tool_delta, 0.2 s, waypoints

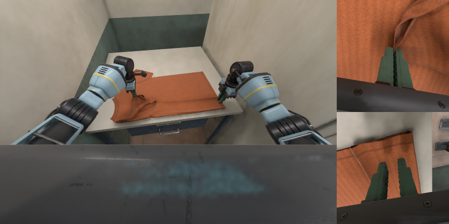R 310 519 459, -11 99 -2, 15 0 -99, 16. L -211 523 505, 0 100 0, 14 0 -99, 2. Base. Head 0 54. Camera 715, 0 81 58, 100 0 0

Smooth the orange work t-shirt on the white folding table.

R500500500501500500500 L501495495506500500498 B500500500 E504499
